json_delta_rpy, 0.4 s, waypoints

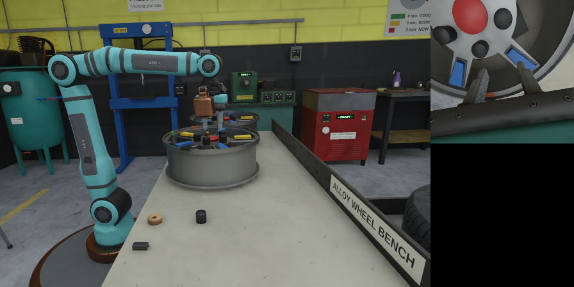R 247 -434 223, 1 1 -100, 21 -98 0, 49. Base. Camera -564 -931 435, 82 50 -28, 51 -86 -3

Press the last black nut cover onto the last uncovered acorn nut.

{"arm": {"position": {"x": -124.5, "y": -53.0, "z": -16.4}, "rotation": {"roll": -0.3, "pitch": 0.6, "yaw": -0.1}}, "base": {"forward": -0.2, "left": -0.1, "turn_left": 0.0}}
